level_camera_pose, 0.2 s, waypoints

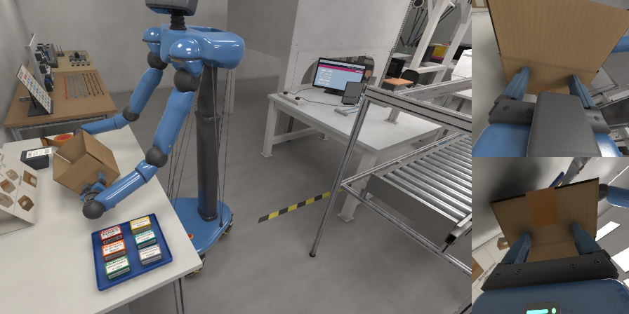R -765 747 1162, 57 12 -82, 71 -57 41, 82. L -612 745 910, -45 10 89, 72 -56 42, 82. Base. Camera 870, 3 53 85, 100 -6 0
R309687540557512418571443541082 L347686478455510589572444542082 B500500500

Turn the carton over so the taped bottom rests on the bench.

R309694540553533422585483550082 L347694478456533583584484551082
